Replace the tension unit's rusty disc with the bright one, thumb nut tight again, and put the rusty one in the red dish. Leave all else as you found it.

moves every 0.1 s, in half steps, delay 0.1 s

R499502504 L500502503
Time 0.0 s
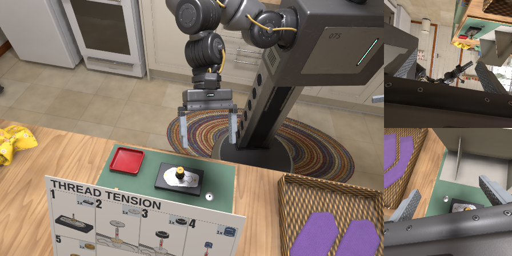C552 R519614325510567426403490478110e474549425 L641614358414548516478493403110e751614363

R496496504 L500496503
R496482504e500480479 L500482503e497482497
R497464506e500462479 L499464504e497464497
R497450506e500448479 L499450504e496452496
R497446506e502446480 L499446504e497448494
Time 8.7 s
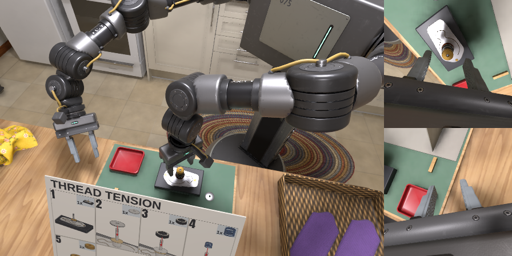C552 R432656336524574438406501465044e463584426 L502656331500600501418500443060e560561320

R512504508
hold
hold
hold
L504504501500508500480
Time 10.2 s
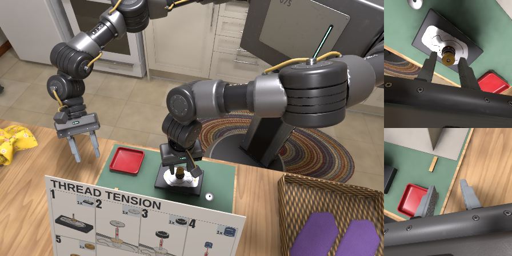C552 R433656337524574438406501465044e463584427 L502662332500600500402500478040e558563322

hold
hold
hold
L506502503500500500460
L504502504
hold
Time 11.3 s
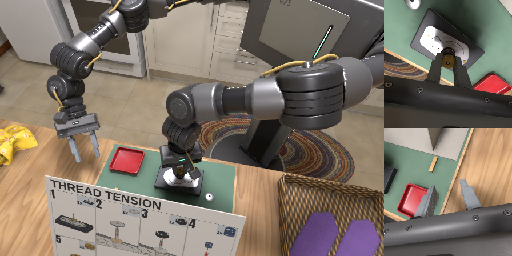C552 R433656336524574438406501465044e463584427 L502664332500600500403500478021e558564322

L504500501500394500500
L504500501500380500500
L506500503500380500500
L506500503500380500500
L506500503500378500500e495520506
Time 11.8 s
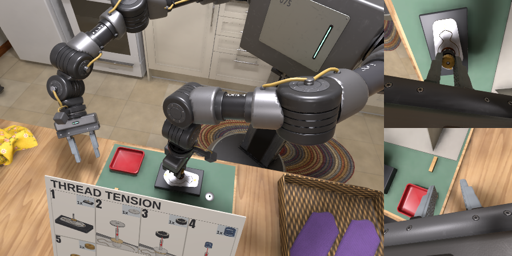C552 R433656336524574438406501465044e463584427 L502664332500600500458500409021e559570320

L506500503500380500500e492508509
L506500503500380500500e491502510
L506500503500378500500e491502510
L506500503500378500500e492504509
L506500503500380500500e492506509
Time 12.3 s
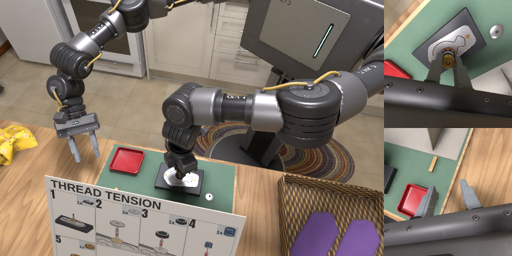C552 R432656336524574438406501465044e463584427 L502664332500600500558500418021e559572319

L504500504500380500500e491504510
R506498505 L504500504500378500500e491506510
L504500504500380500500e491510510
L504500504500380500500e491506510
L504500504500380500500e492502512
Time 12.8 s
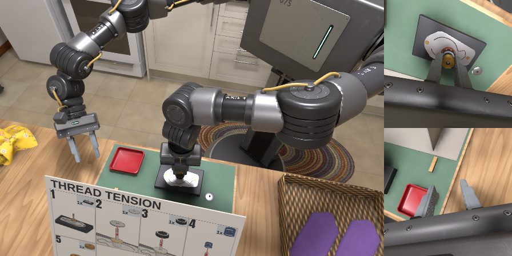C552 R433656336524574438406501465044e463584427 L502664332500600500600500509021e559572319

L504500504500378500500e492502512
L504500504500378500500e491504510
L504500504500378500500e493508510
L504500504500378500500e491502510
L503500503500378500500e492506512
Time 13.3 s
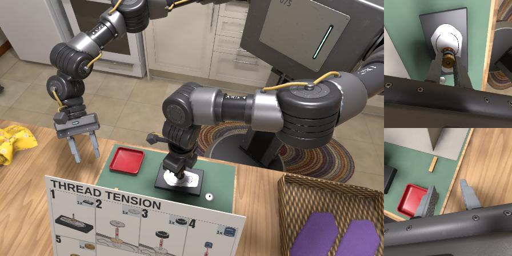C552 R433656336524574438406501465044e463584427 L502664332500600500543500591021e559572319

L503500503500378500500e492506512
L503500503500378500500e491508510
L503500503500404500500
L503500503500448500500
hold
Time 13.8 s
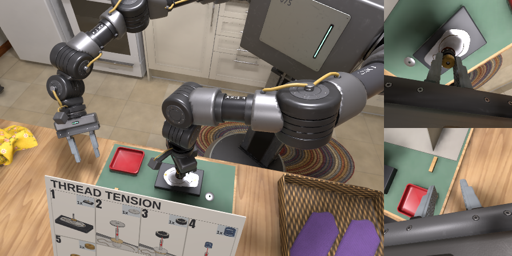C552 R433656336524574438406501465044e463584427 L502664332500600500451500587021e559573319

hold
hold
L503500503500502500512
hold
hold
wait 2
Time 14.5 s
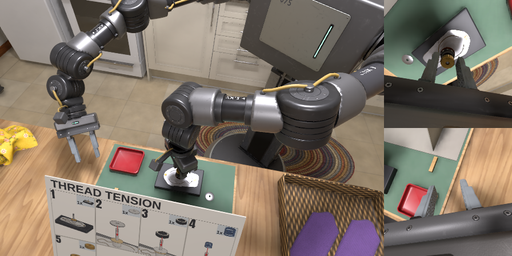C552 R433656336524574438406501465044e463584427 L502663332500600500450500587033e559573319

hold
L506502503500524500500
L504502501500568500500e489482515
L504500501500606500500
L504498501500620500500
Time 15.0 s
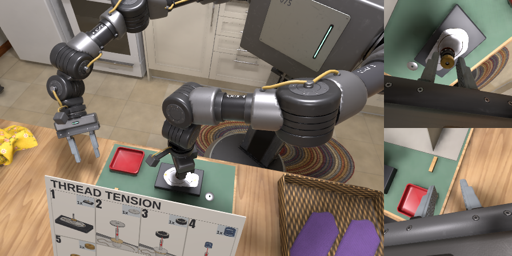C552 R433656336524574438406501465044e463584427 L502664332500600500478500597033e559572320

L506500503500620500500
L504502501500620500500
L504502501500620500500
L504500501500620500500e492498514
L504500501500620500500e496510504
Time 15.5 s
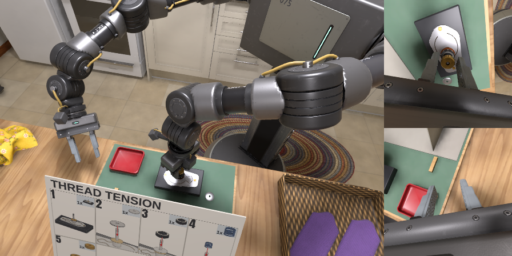C552 R433656336524574438406501465044e463584427 L502664332500600500573500568033e558564322

L504500501500620500500e496510504
L504502501500620500500e493512510
L503502503500620500500e492508512
L503502503500622500500e495508506
L503500503500622500500e495508506
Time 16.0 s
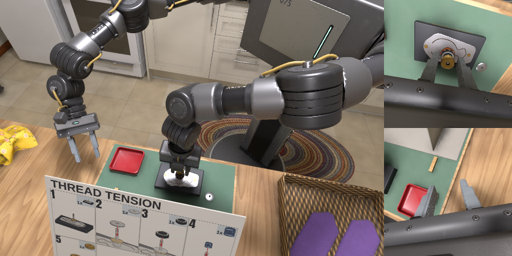C552 R432656336524574438406501465044e463584427 L502663332500600500596500472033e558564322

L504502501500622500500e496510504
L504500501500620500500e496510504
L504500501500622500500e495508509
L503500503500622500500e493508510
L503502503500622500500e495510506
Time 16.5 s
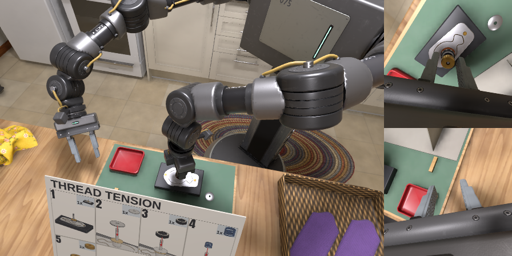C552 R433656336524574438406501465044e463584427 L502663332500600500523500403033e558564322

L504500501500620500500e496508504
L504502501500620500500e493508510
L504502501500620500500e493508510
L503502503500620500500e493510510
L506502503500622500500e495510509
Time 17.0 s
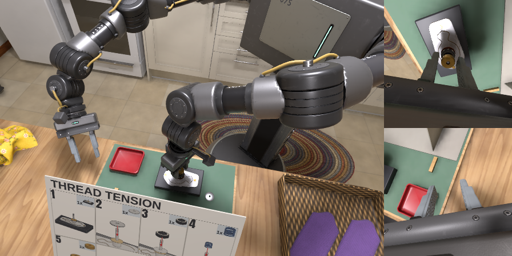C552 R432656336524574438406501465044e463584427 L502663332500600500428500431033e558564322

L504500501500622500500
L504500501500622500500
L504500501500596500500
L503500503500552500500
hold
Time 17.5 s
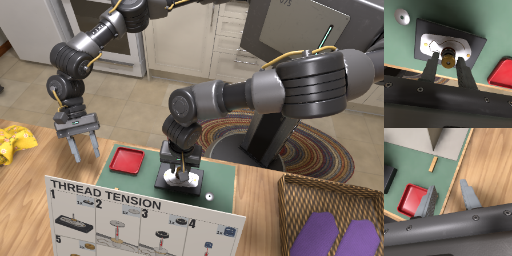C552 R433656337524574438406501465044e463584427 L502663332500600500402500517033e557560324

hold
hold
L504502501500500500467
hold
hold
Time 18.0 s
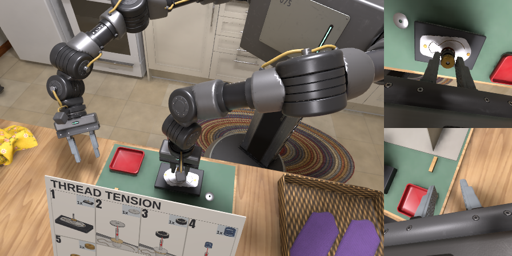C552 R433656336524574438406501465044e463584427 L502663332500600500402500520023e557560324

hold
L504500501500492500500
L504500501500452500500
L503500503500410500500
L503500503500386500500
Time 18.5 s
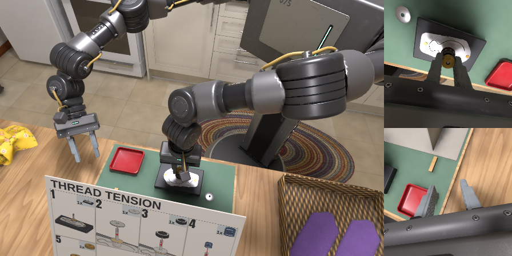C552 R432656337524574438406501465044e463584427 L502663332500600500400500500021e558561324

L504500501500380500500
L504500501500378500500
L504500501500378500500
L506500503500378500500
L506500503500380500500
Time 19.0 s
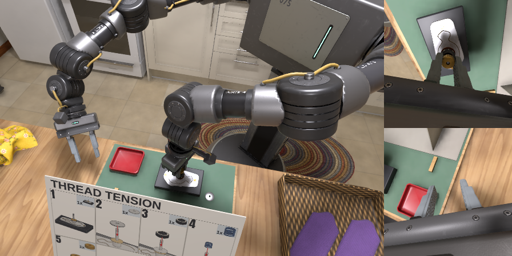C552 R432656336524574438406501465044e463584427 L502663332500600500459500409021e559570320

L506500503500380500500e497526506
L506500503500378500500e495512509
L506500503500378500500e493504510
L504500504500380500500e493504513
L504500504500378500500e492506512
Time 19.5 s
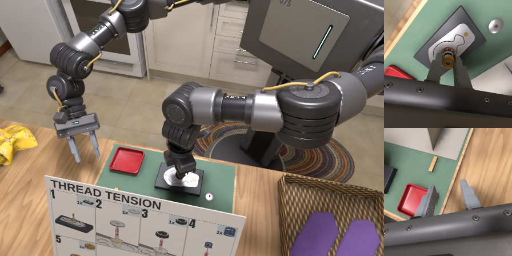C552 R432656337524574438406501465044e463584427 L502663332500600500549500413021e559572319

L504500504500378500500e492504512
L504500504500380500500e492500512
L504500504500380500500e493504510
L504500504500380500500e493506510
L504500504500378500500e491502510
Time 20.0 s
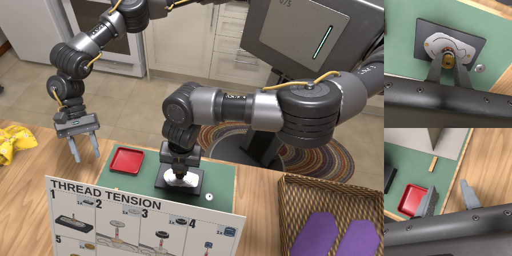C552 R433656336524574438406501465044e463584427 L502663332500600500600500499021e559572319

L504500504500380500500
L504500504500380500500e492508509
L504500504500380500500e493504510
L504500504500380500500e491498510
L504500504500378500500e493504510
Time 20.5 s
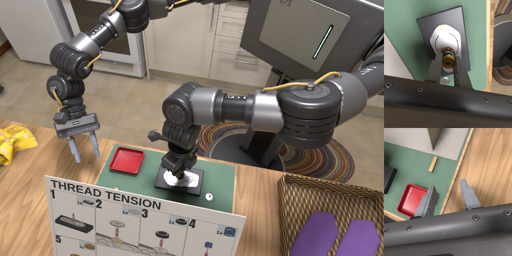C552 R433656336524574438406501465044e463584427 L502663332500600500543500590021e559572319

L503500503500378500500e491504510
L503500503500378500500e492504512
L503500503500386500500
L503500503500426500500
hold
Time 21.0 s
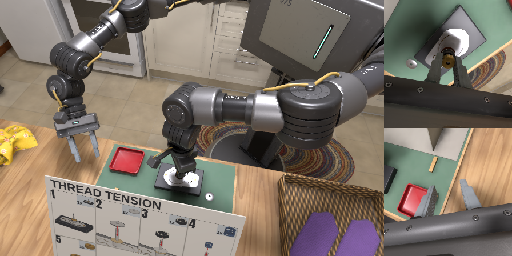C552 R433656336524574438406501465044e463584427 L502663332500600500456500590021e559572319

L503500503500494500500
hold
hold
L503500503500500500512
hold
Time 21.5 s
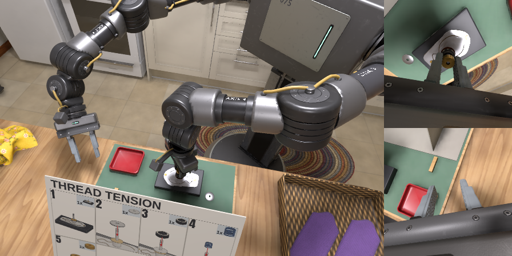C552 R433656336524574438406501465044e463584427 L502663332500600500450500586021e560574319

hold
hold
L507502501499526499500
L507502501499570499500e488484516
L506500503500606500500
